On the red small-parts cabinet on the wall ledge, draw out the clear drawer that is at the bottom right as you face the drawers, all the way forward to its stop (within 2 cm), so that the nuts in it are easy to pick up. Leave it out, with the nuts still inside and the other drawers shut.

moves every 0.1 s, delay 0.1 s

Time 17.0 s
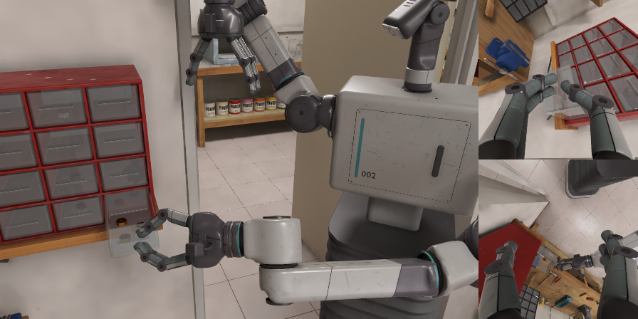C525 R490547444500600500590500457126t500425646i512574647m488574647e503515534 L459604388402514516495411545010t500514645i512489645m488486646e609608386

L504498499
L509498496
L516497493500499500500t500505500i500494500m500495500
L525494494500496500500t500511500i500489500m500490500
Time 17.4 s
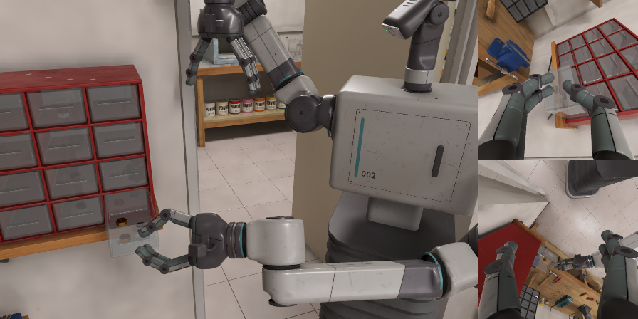C525 R490547444500600500590500457126t500425646i512574647m488574647e503515534 L460604387402514516495411546013t500515645i512486646m488485646e611608385

L530491498500494500500t500515500i500485500m500485500
L531490504500493500500
L530491508500494500500
L529491508501494500500e517421486
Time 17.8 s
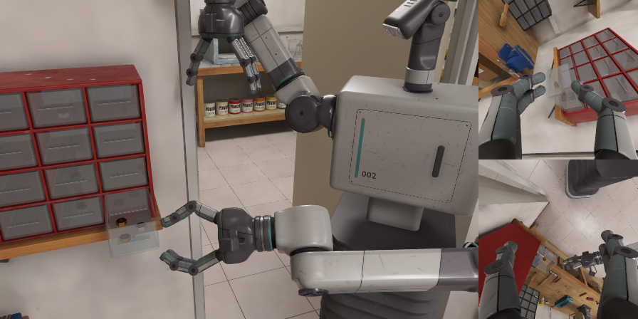C525 R491547444500600500590500457126t500425646i512574647m488574647e503515534 L472601386401513507491411545042t500530645i512471646m488471646e622595373

L529492508501493500500
L530492506500491499500
L523495502500493499500
hold
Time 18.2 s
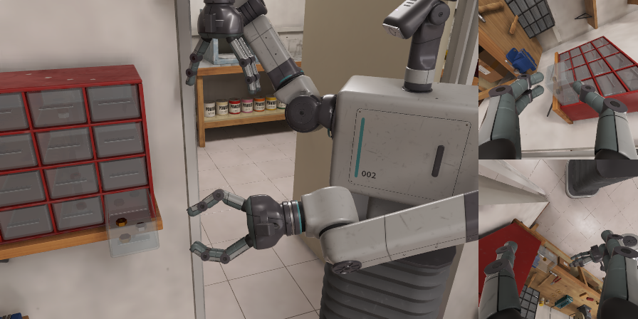C525 R490547444500600500590500457126t500425646i512574647m488574647e503515534 L484598389401514497486411543045t500531645i512470646m488470646e628562371

L503499500
hold
hold
hold
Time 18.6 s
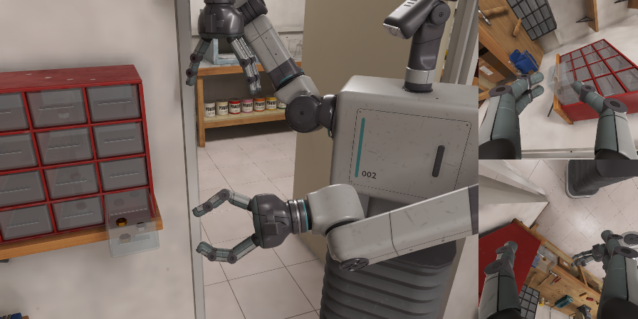C525 R490547444500600500590500457126t500425646i512574647m488574647e503515534 L485598388401514495485411543045t500531645i512470646m488470646e629557372

hold
L501498502
hold
hold
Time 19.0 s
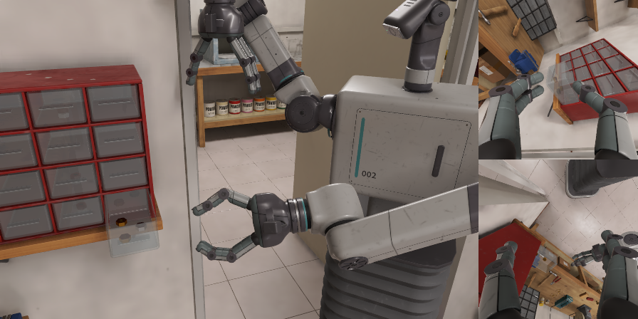C525 R491547444500600500590500457126t500425646i512574647m488574647e503515534 L484598389401514496486411543045t500531645i512470646m488470646e629557372

hold
hold
hold
hold
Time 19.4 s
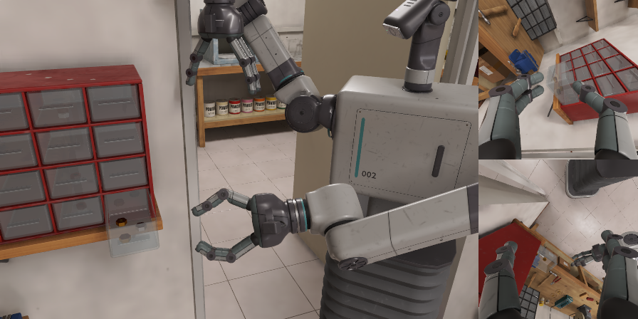C525 R490547444500600500590500457126t500425646i512574647m488574647e503515534 L484598389401514496485411543045t500531645i512470646m488470646e629557372

hold
hold
hold
hold
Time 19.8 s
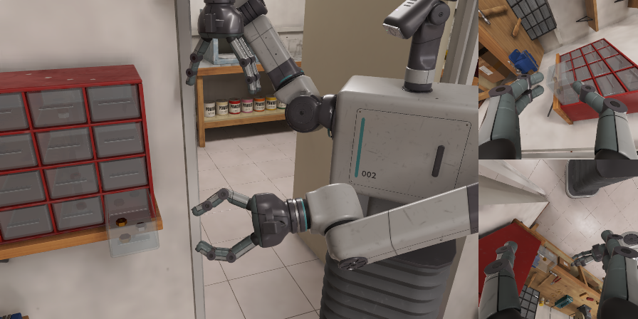C525 R490547444500600500590500457126t500425646i512574647m488574647e503515534 L484598389401514496486411543045t500531645i512470646m488470646e629557372

done
